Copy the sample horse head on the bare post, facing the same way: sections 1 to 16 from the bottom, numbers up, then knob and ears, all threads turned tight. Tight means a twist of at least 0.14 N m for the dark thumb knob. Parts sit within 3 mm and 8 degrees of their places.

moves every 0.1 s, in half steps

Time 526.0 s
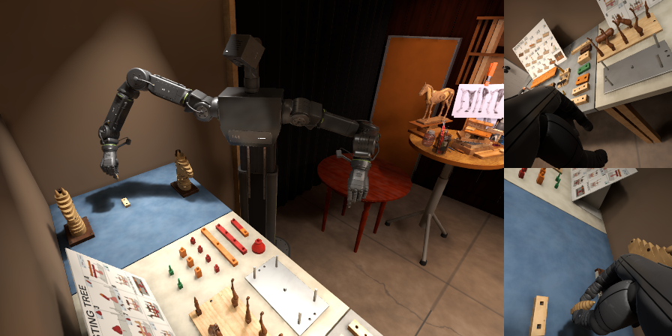C531 R339662512500600500515500401003t513529605i513550606m506538554r491535548l482535544e377563552 L582643434500600500537500593015t513480604i512441605m505464562r492466555l482467550e623618521

R501442502e500444500 L501442502e500442500
R501444502e500446500 L503444501e500444500
R501444502e500446500 L503444501e500444500
R501444502e500446500 L503444501e500446500
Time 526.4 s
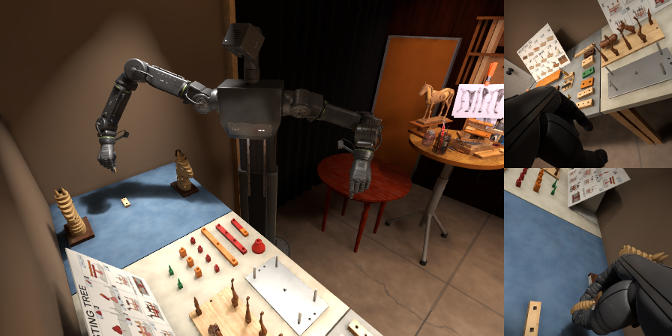C531 R339653512500600500515500401003t513529605i513550606m506538554r491535548l482535544e377554552 L582634434500600500537500593015t513480604i512441605m505464562r492466555l482467550e623609521

R501446502e500446500 L501446502e500446500
R501446502e500446500 L501446502e500446500
R501446502e500446500 L501446502e500446500
R501444502e500446500 L502446504e500446500
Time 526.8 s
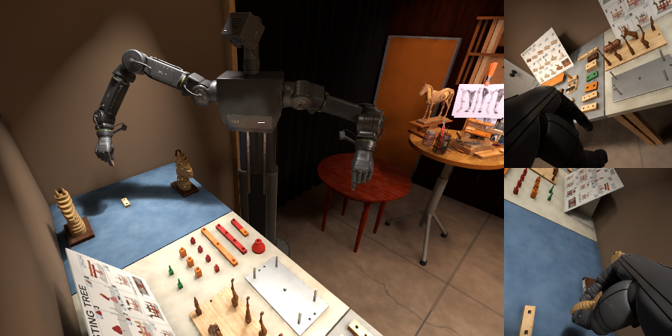C531 R339644512500600500515500401003t513529605i513550606m506538554r491535548l482535544e377545552 L582625434500600500537500593015t513480604i512441605m505464562r492466555l482467550e623600521

R501448502e500448500 L502450504e500448500
R503456501e496456502 L501458502e499450503
R503472501e496470502 L501472502e499462503
hold
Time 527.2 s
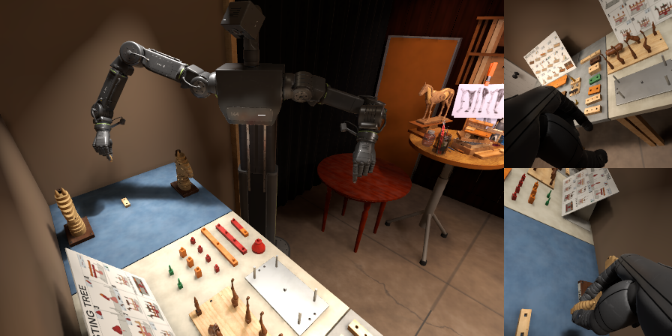C531 R339638512500600500515500401003t513529605i513550606m506538554r491535548l482535544e376538553 L582619434500600500537500593015t513480604i512441605m505464562r492466555l482467550e623592521

R501494502
hold
hold
B499504500
